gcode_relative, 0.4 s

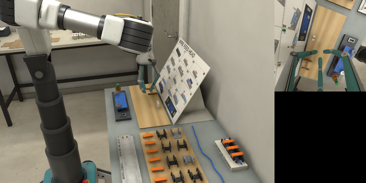R 463 21 95, 0 0 -100, -98 20 0, 25, tips 0 -19 200, 16 9 200, -16 10 199. Camera 278 -1098 715, 11 87 -49, 99 -15 -5

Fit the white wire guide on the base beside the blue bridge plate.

G91 G1 X29.7 Y-30.9 Z-27.9 A0.2 B0.4 C8.1 S24.9
